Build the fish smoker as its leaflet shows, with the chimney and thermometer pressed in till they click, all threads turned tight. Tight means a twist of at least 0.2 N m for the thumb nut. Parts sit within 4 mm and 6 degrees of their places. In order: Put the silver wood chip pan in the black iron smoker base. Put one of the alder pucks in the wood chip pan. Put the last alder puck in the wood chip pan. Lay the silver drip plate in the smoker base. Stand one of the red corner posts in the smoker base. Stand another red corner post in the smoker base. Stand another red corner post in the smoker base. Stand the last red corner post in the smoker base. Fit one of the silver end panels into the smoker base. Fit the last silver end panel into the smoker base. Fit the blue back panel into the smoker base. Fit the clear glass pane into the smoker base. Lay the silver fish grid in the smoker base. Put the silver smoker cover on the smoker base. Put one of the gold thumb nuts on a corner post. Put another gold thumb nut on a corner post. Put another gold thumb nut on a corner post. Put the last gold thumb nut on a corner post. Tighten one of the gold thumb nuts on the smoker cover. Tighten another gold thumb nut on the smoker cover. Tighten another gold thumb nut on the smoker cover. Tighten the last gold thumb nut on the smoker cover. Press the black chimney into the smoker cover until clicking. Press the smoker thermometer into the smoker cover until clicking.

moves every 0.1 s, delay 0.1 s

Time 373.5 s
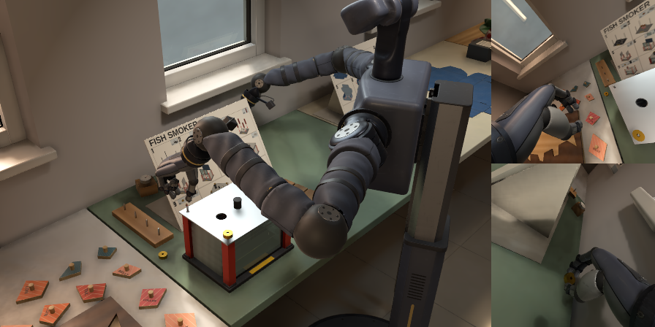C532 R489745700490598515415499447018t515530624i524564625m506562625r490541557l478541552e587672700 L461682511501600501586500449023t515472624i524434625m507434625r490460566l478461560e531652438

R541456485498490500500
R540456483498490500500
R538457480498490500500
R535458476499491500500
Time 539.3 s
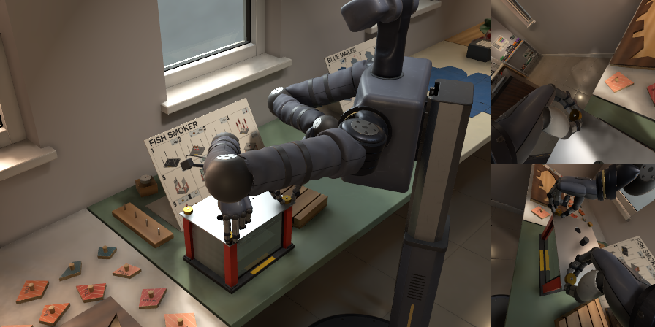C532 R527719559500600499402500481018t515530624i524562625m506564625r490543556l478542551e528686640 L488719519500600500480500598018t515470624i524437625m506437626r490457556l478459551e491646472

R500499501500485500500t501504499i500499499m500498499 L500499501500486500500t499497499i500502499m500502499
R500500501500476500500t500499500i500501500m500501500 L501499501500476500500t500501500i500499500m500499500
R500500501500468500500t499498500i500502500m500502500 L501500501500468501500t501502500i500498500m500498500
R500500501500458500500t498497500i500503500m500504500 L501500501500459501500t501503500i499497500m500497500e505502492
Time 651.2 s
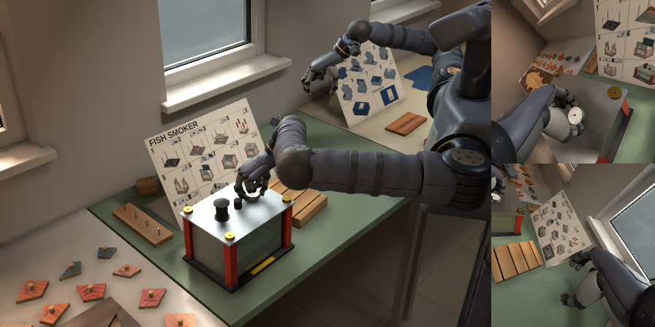C532 R559682651500600500400500509056t514511624i524582626m506582625r490540566l478539559e658653670 L503718563500600501597499525032t515477624i523430625m506431625r491460558l479460553e526652490

L500500500500497500500i498518495
Lr499499499l500499499
hold
hold
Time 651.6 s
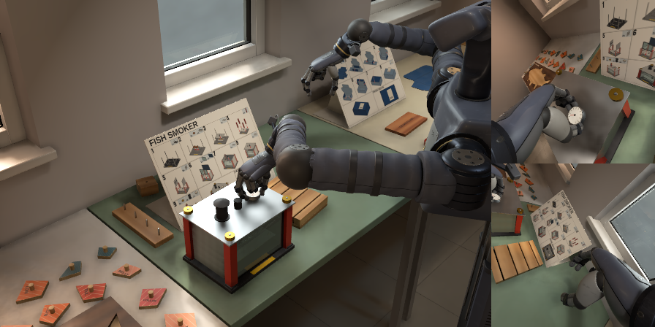C532 R559682651500600500400500509056t514511624i524582626m506582625r490540566l478539559e658653670 L503718563500600501596499530031t515477624i523430625m506431625r490459557l478459551e526652491

L500502500r500498499
L500505500
L500507500
L500510500
L500511500
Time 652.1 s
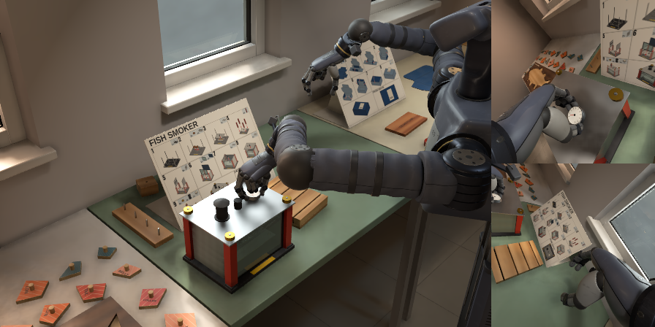C532 R559682651499600500400499509056t514511624i524582626m506582625r490540566l478539559e658653670 L503718563500600501595500530031t515477624i523430625m506431625r490457556l478458551e526652492

L500512500
L500512500
L500513500
hold
L500513500
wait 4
L500510500
L500507500
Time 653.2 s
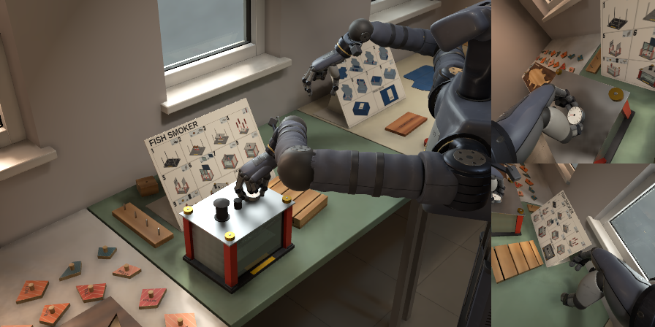C532 R559682651499600500400499509056t514511624i524582626m506582625r490540566l478539559e658653670 L503719563499600501595500530031t515477624i523431625m506431625r490457556l478458551e526653492

L500505500
L500502500
L500499500
L500497500
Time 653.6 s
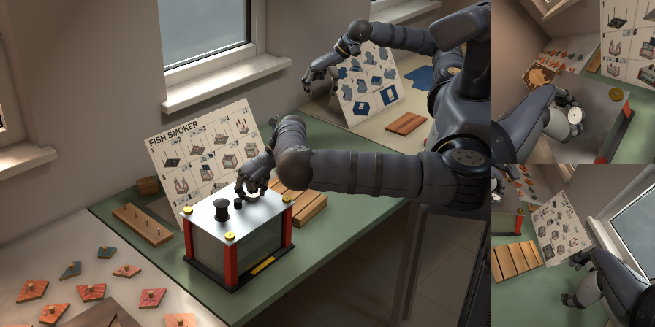C532 R559682651500600500400500509056t514511624i524582626m506582625r490540566l478539559e658653670 L503718563500600501595500530031t515477624i523430625m506431625r490457556l478458551e526653491

L500494500
L500493500
hold
L501495500
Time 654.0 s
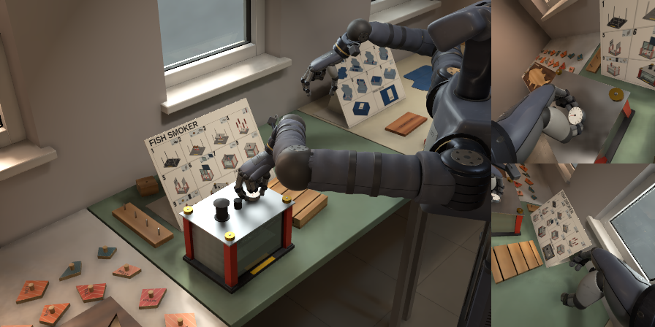C532 R558682652500600500400500509056t514511624i524582626m506582625r490540566l478539559e658653670 L503718563501600500596499530032t515477624i523431625m506431625r490457556l478458551e526653491

hold
hold
L501499500
hold
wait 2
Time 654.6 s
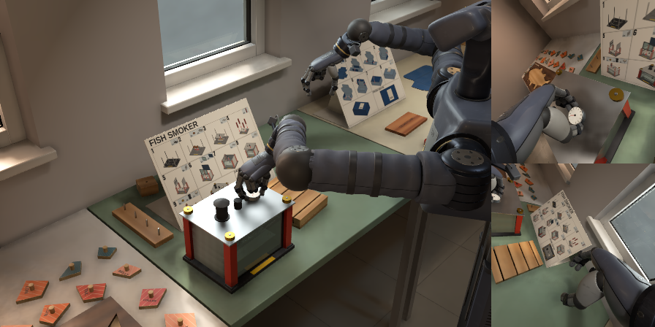C532 R558682651500600500400500509056t514511624i524582626m506582625r490540566l478539559e658653670 L503718563500600501595500530032t515477624i523431625m506431625r490457556l478458551e526653491

Lt503471491i499514496m499515494
L501497500t501489498i499505499m500506498
L501495500t500501500i500499500m500499500
Lt500502500i499498500m500498500
L501496500t500503500i500497500m500497500
Lt500503500i500496500m500496500
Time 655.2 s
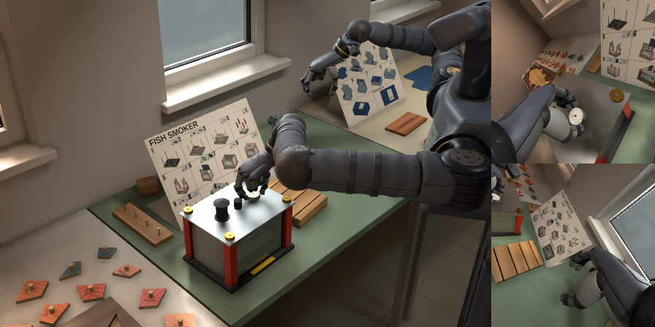C532 R558682651500600500400500509056t514511624i524582626m506582625r490540566l478539559e658653670 L503717563500600501596500530036t515479624i524429625m506429626r490457556l478458551e526652491

Lt500507500i500492500m500492500r500501502l500501501
Lt500505500i500495500m500494500r500502506l500502505
Lt500503500r500501505l500501504
Lr500501503l500500505
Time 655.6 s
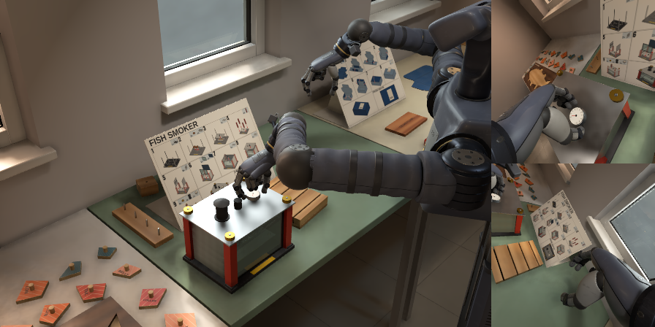C532 R558682651500600500400500509056t514511624i524582626m506582625r490540566l478539559e658653670 L503717563500600501596500530048t515485624i523422625m506422626r490458558l478460552e526652491

Lt500499500r500500502l501501504
Lr500500502l501501504
Lr500500502
Lr500500502
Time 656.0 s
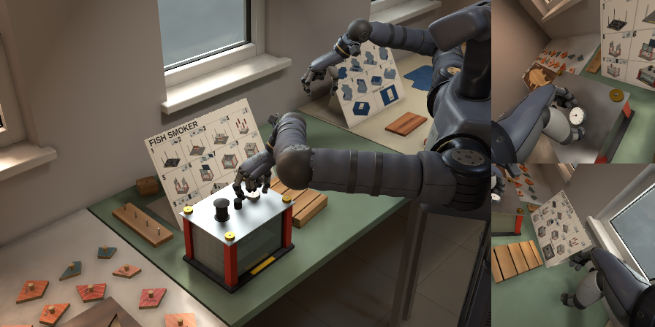C532 R559682651500600500400500509056t514511624i524582626m506582625r490540566l478539559e658653670 L503717563500600501596499530049t515485624i523422625m506421626r490459562l479461558e526652491

Lr500500502
Lr500500502
L500499500
L500498500r500501501
L500496500
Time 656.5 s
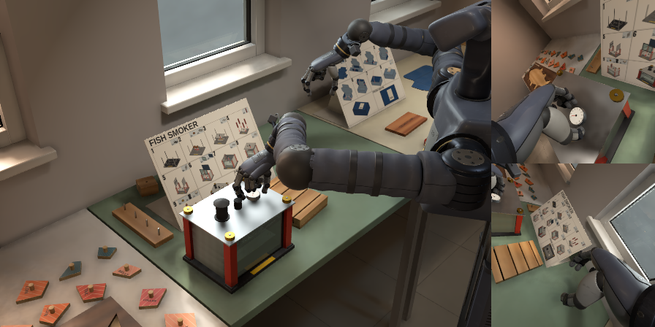C532 R559682651500600500400500509056t514511624i524582626m506582625r490540566l478539559e658653670 L503717563500600501596499530048t515485624i523422625m506421626r490459565l479461559e526652491

L500492500
L500489500
L500487499
L500487499
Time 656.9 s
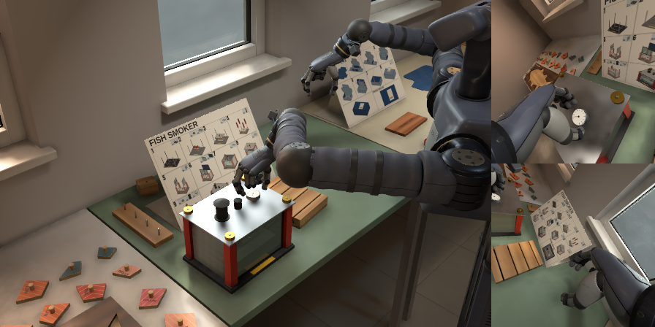C532 R558682651500600500400500509056t514511624i524582626m506582625r490540566l478539559e658653670 L503713564500600501596499529048t515485624i523422625m506421626r490460566l479461559e526651491

L500492500
hold
L500500500
hold
L500499499t500503500i500497500m500497499
L500492496t500506500i500494500m500494499
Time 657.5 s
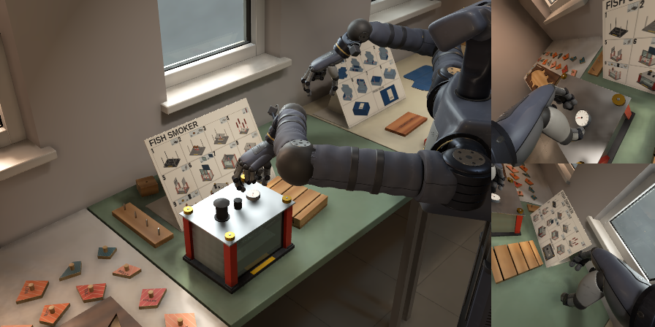C532 R558682651500600500400500509056t514511624i524582626m506582625r490540566l478539559e658653670 L503710563500600501596499530048t515485624i523422625m506421626r490460566l479461559e526649491

L500483492
L499477480500501500500m500497500e500483479
L497474466500502500500
L496471454
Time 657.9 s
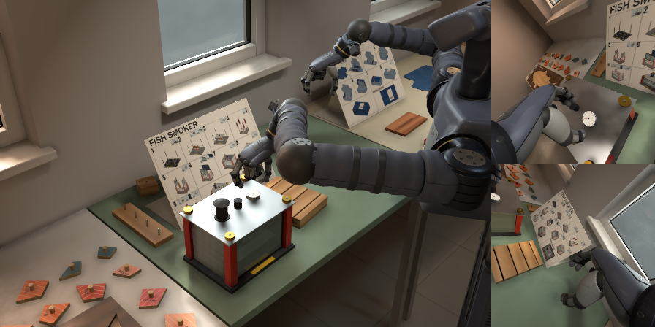C532 R558682652500600500400500509056t514511624i524582626m506582625r490540566l478539559e658653670 L503704559500600501596500529059t515490624i523416625m506416625r490460566l479461559e526645486

L496468447
L495463446
L495460449499499500500e515481451
L497460454499498500500e517481457
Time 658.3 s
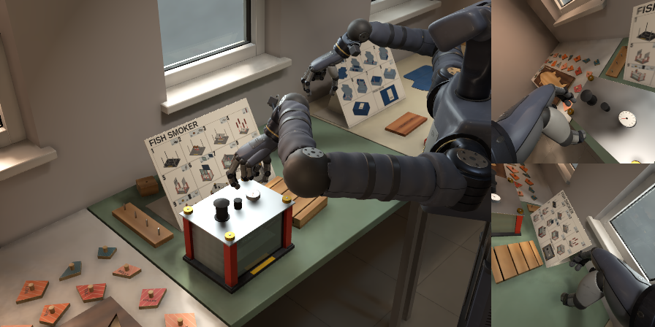C532 R558682651500600500400500509056t514511624i524582626m506582625r490540566l478539559e658653670 L501690538500600501596500528060t515490624i523416625m506415625r490460566l479461559e529639463

L498462459
L498468465
L499474471
L499481479
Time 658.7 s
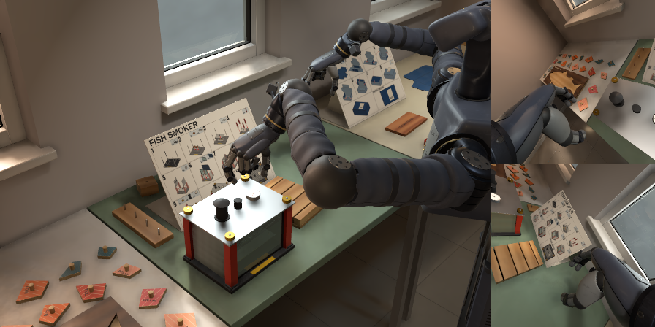C532 R559682651500600500400500509056t514511624i524582626m506582625r490540566l478539559e658653670 L500674519500600501596500529060t515490624i523416625m506415625r490460566l479461559e536632446

L499488486
L500494493
hold
hold
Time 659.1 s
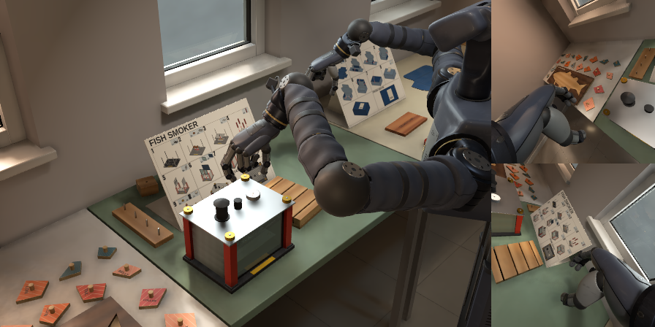C532 R559682651500600500400500509056t514511624i524582626m506582625r490540566l478539559e658653670 L500668512500600501596500530060t515490624i523416625m506415625r490460566l479461559e540631441

hold
hold
hold
hold
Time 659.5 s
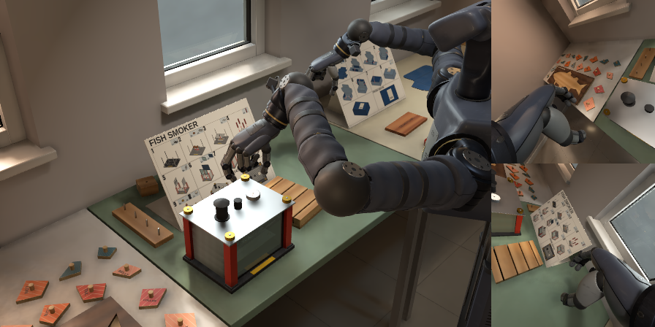C532 R558682651500600500400500509056t514511624i524582626m506582625r490540566l478539559e658653670 L500668512500600500596500530060t515490624i523416625m506415625r490460566l479461559e540631441

hold
hold
hold
hold
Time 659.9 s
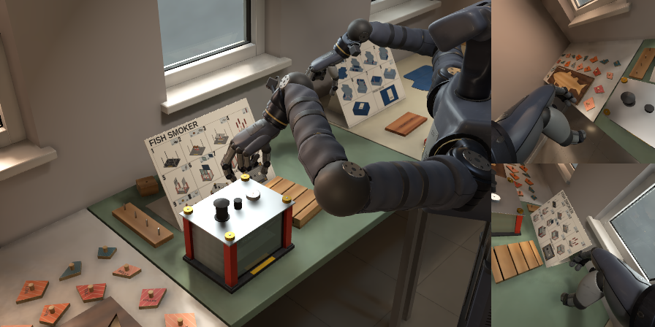C532 R559682651500600500400500509056t514511624i524582626m506582625r490540566l478539559e658653670 L500668512500600500596500530060t515490624i523416625m506415625r490460566l479461559e540631441

done
